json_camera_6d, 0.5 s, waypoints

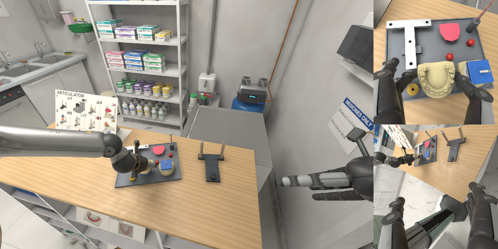R 262 135 361, -57 36 74, 82 26 51, 126, tips 0 -75 145, 23 74 147, 0 74 147, -23 74 147. L -201 192 758, 3 30 95, 100 2 -3, 66, tips 0 44 145, 23 -79 144, 0 -39 146, -23 -79 144. Base. Camera 695, 0 -78 -62
{"right": {"position": [0.262, 0.135, 0.361], "rotation": [0.010, -0.893, 0.450, 0.821, 0.264, 0.507], "gripper": 0.126, "thumb": [0.000, -0.075, 0.145], "index": [0.023, 0.074, 0.147], "middle": [0.000, 0.074, 0.147], "ring": [-0.023, 0.074, 0.147]}, "left": {"position": [-0.201, 0.192, 0.758], "rotation": [0.026, -0.955, 0.297, 0.999, 0.017, -0.033], "gripper": 0.066, "thumb": [0.000, 0.044, 0.145], "index": [0.023, -0.079, 0.144], "middle": [0.000, -0.039, 0.146], "ring": [-0.023, -0.079, 0.144]}, "base": [0.000, 0.000, 0.000]}

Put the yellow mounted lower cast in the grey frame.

{"right": {"position": [0.261, 0.135, 0.360], "rotation": [0.010, -0.893, 0.450, 0.820, 0.265, 0.507], "gripper": 0.126, "thumb": [0.000, -0.075, 0.145], "index": [0.023, 0.074, 0.147], "middle": [0.000, 0.074, 0.147], "ring": [-0.023, 0.074, 0.147]}, "left": {"position": [-0.188, 0.155, 0.730], "rotation": [0.029, -0.954, 0.297, 0.999, 0.018, -0.037], "gripper": 0.050, "thumb": [0.000, 0.020, 0.141], "index": [0.023, -0.078, 0.145], "middle": [0.000, -0.004, 0.137], "ring": [-0.023, -0.078, 0.145]}, "base": [0.000, 0.000, 0.000]}
